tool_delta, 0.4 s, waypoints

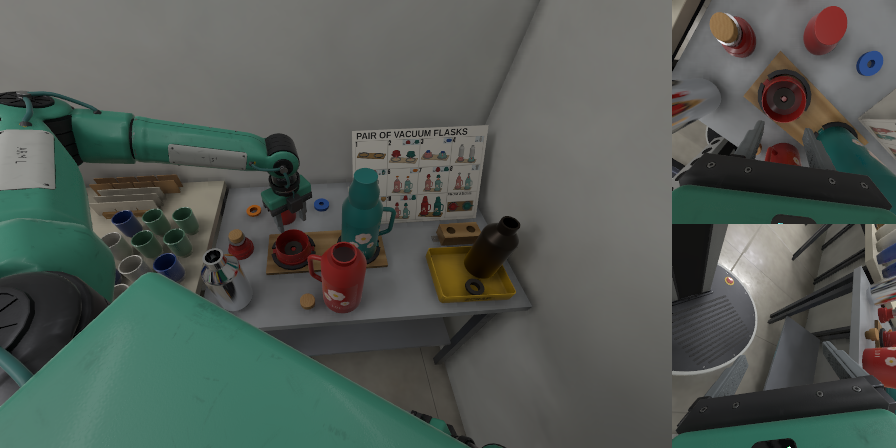R 130 741 43, -68 68 29, -44 -69 58, 110. L -116 570 485, -1 100 -1, 80 1 60, 57. Base. Head 27 50. Camera 736, 0 77 64, 100 0 0

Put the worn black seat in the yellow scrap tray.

R500500500500500500500 L515494610499501499500 B500500500
